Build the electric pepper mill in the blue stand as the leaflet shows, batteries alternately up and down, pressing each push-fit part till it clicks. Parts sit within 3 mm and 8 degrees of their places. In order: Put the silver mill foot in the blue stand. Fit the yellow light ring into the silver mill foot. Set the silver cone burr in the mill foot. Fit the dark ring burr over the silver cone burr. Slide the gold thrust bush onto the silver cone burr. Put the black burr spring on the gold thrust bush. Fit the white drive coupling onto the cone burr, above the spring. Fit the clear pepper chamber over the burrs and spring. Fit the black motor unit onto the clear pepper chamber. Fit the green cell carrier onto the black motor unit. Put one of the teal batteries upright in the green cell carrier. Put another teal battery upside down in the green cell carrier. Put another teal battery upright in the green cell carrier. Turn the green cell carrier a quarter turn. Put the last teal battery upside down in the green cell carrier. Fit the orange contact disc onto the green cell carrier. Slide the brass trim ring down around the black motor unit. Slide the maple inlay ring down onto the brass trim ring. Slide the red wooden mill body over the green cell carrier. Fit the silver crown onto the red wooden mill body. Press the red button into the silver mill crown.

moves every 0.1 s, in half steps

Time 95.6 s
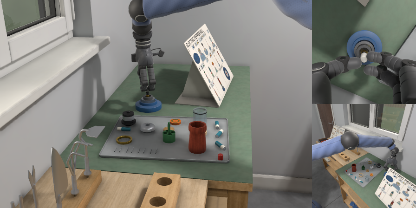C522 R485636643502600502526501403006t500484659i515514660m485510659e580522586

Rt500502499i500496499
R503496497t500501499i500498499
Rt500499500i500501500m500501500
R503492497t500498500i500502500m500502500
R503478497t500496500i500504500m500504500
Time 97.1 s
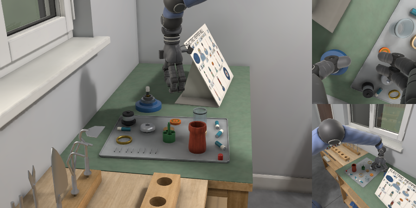C522 R514628619500600502526501404053t500461663i515537664m485538665e613498589

R588496430t500499500
R588498430497500500500t500500501
R583508434t500500501
R574522442
R548534461
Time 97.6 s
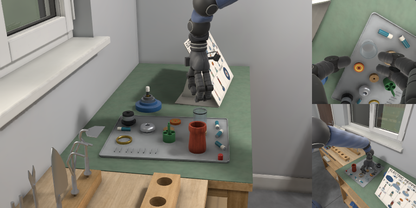C522 R536632601499600501526501403054t500461663i515538664m485538665e634492591

R521536482
R506524495
hold
R503496497
hold
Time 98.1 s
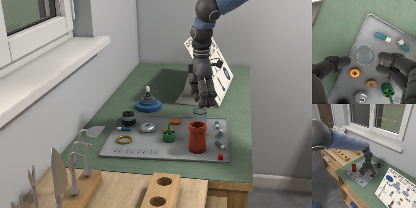C522 R538636600500600500526500403054t500461663i515538664m485538665e635494593

hold
R500506500
R500516497
R500528497
R502536496
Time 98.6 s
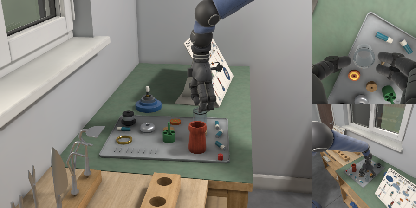C522 R537641600500600500526500403054t500461663i515538664m485538665e633496594

R502534496
R502522499
R503508500
R502500499
hold
Rt500505495i500495496m500495495
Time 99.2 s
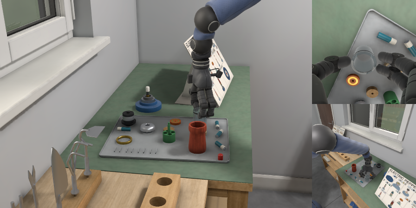C522 R537646600500600500526500403054t500461663i515538664m485538665e631499595

Rt500503499i500497499m500497499
Rt500500499i500499498m500499498
Rt500501500i500499500m500499500
Rt500505499i500496498m500495498
Rt500511497i500491496m500491496
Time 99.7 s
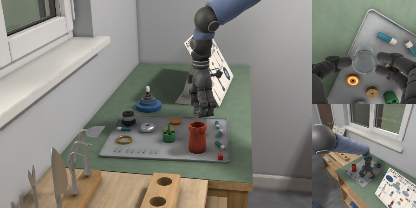C522 R537646600500600500526500403046t500465661i515534662m485534662e631499595

Rt500499500i500501500m500501500
Rt500503499i500498500m500498500
Rt500508497i500495499m500495499
R503498497t500512495i500491497m500491497
Rt500510496
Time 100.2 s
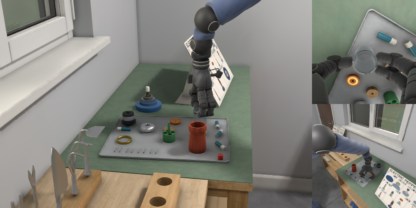C522 R537646600500600500526500403043t500467660i515533661m485533661e631499595

R502498499t500511494i500489495m500489495
Rt500512494i500488495m500488495
Rt500513494i500487496m500487495
Ri500488496m500488496
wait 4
R500496500
hold
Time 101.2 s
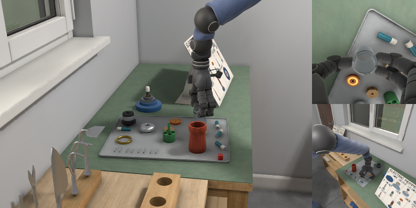C522 R537646600500600500526500403042t500467659i515532660m485532660e631499596

hold
R500482500
R494464505
R474452525498500501500
R450448546
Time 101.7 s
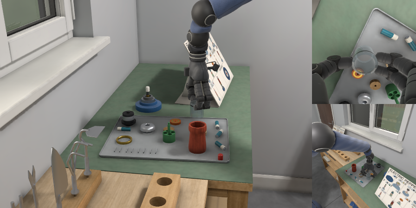C522 R533639604500600499526500404042t500467659i515532660m485532660e631497594

R433452557
R426458564499500498500
R426462564
R427462565
R427462565
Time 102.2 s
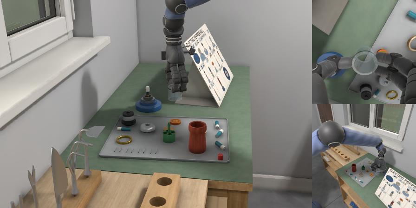C522 R512628622501600498526498404042t500467659i515532660m485532660e614499591

R428460564501500502500
R433464557500500500500
R439468555e416542485
R447474548e427554494
R456480541e434558496
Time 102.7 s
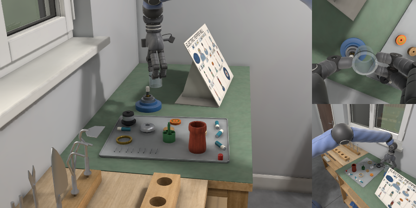C522 R494620637501600497526497404042t500467659i515532660m485532660e594507586

R462484535e431560493
R466490531500500500500e431558488
R476504524e444542484
R488514513e461530489
R497508505e479522494
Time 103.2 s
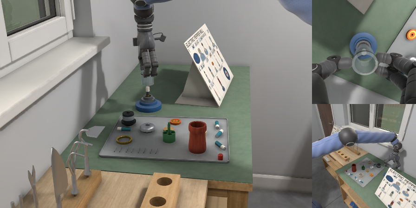C522 R487621644502600497526496404042t500467659i515532660m485532660e581516583

hold
hold
hold
hold
R503500497
R503512497t500517493i500485495m500485495
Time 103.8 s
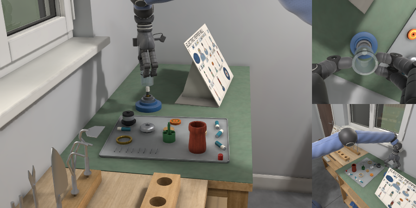C522 R487621644501600497526497404042t500467659i515532660m485532660e581516583

R503528497t500518492i500485494m500484494
R503542497
R503548497
R503540497
R505526496
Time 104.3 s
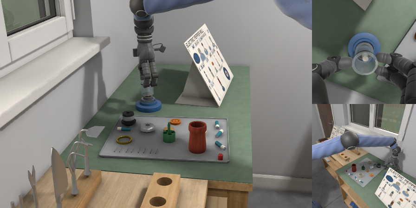C522 R487633644502600497526497404042t500468659i515532660m485532660e581522586

R505518496500502503500
R504516499
R504516499
R502516499
R502520499
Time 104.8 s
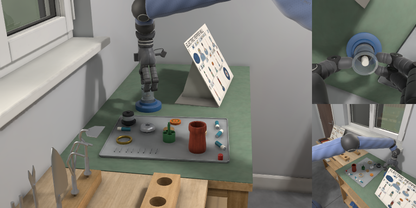C522 R487637644500600497525497403042t500468658i515532660m485532660e582525588

R502524499
R503524500
hold
R502522499
hold
R502520499t500513496i500487497m500487497
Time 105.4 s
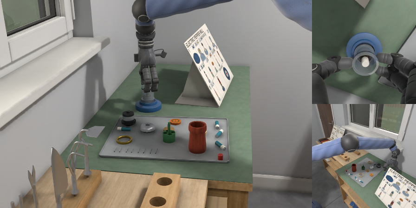C522 R487637644500600497525497403042t500468657i515533659m485533660e582526589

R502510499t500504499i500495499m500495499
R500500497t500499500i500500501m500500501
R500498497t500498500i500502502m500502501
R502494499t500498501i500502503m500502502
R503480497
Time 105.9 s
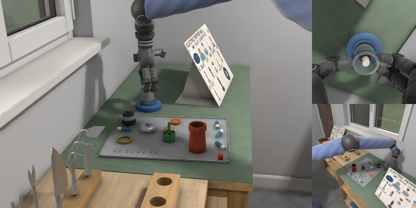C522 R486637644501600497525496403047t500466658i515536661m485535661e582525588

R505458496
R505436496
R501428492t500500499i500497497m500498498
R491452468502498499500
R482486442t500499500i500498498
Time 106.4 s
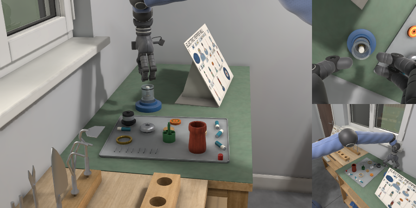C522 R485624639501600498526498404045t500466658i515533660m485534660e582517584

R471512420
R465524407501500502500i500501500
R464528399
R465528398501500502500
R465530401
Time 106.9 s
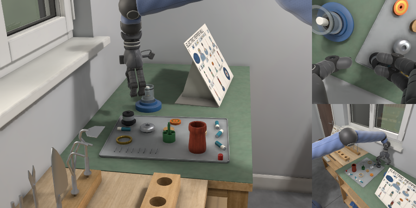C522 R474632613501600500526500404046t500465658i515534660m485534660e580517583

R467532410
R479532439500500503500
R492528470
R501514489498500501500
hold
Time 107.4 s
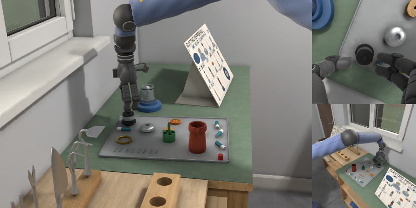C522 R470639602500600500526500403047t500465658i515534660m485534660e576520582

hold
hold
R502516499
R500536497
R500542497
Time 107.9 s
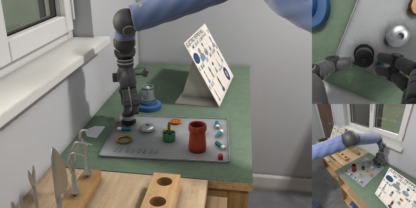C522 R469645602500600500526500404047t500465658i515534660m485534660e575523583

R502532499
R503514500
R504500499
hold
Rt500503500i500496500m500496500
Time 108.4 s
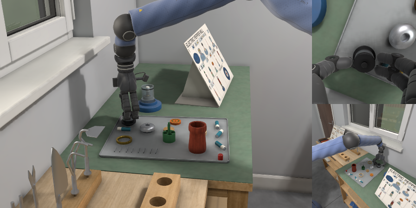C522 R469648602500600500526500404046t500465658i515534660m485533660e575525583

Rt500511500i500488500m500488500
hold
Rt500504500i500497500m500498500
Rt500502497i500500498m500500498
Rt500507495i500496496m500496496
